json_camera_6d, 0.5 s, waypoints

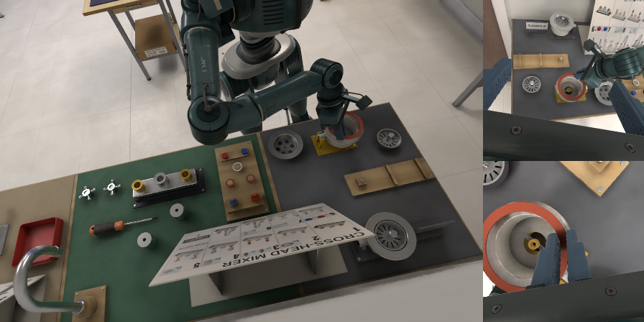R 289 -79 752, 43 61 67, -45 78 -44, 9. L 365 -400 541, 0 99 14, -99 -2 13, 110. Base. Camera 763, -11 -46 -88
{"right": {"position": [0.289, -0.079, 0.752], "rotation": [0.787, 0.111, -0.607, -0.446, 0.782, -0.435], "gripper": 0.009}, "left": {"position": [0.365, -0.400, 0.541], "rotation": [-0.132, 0.134, -0.982, -0.991, -0.022, 0.130], "gripper": 0.110}, "base": [0.000, 0.000, 0.000]}

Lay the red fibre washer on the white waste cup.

{"right": {"position": [0.290, -0.072, 0.765], "rotation": [0.787, 0.107, -0.607, -0.447, 0.778, -0.442], "gripper": 0.008}, "left": {"position": [0.365, -0.400, 0.541], "rotation": [-0.132, 0.134, -0.982, -0.991, -0.022, 0.130], "gripper": 0.110}, "base": [0.000, 0.000, 0.000]}
